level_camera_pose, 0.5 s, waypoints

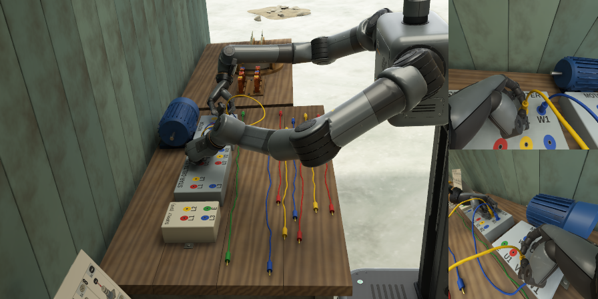R -63 733 1640, 38 74 -56, -91 20 -35, 0, tips 14 34 108, 25 56 111, 6 45 63, -14 43 56. L -147 751 1395, 4 74 67, 99 -14 9, 0, tips 15 -34 108, 25 -56 110, 6 -45 63, -14 -43 57. Base. Camera 814, -5 47 88, 100 10 0
R484683660538574444409520465000t500500500i500500500m500500500r500500500 L463688599504574567599486509000t500500500i500500500m500500500r500500500 B500500500

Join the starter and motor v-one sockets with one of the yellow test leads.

R484687660538574444409521465000t507526484i498475479 L463692599505574567599486509000t506476485i498522482r500499499
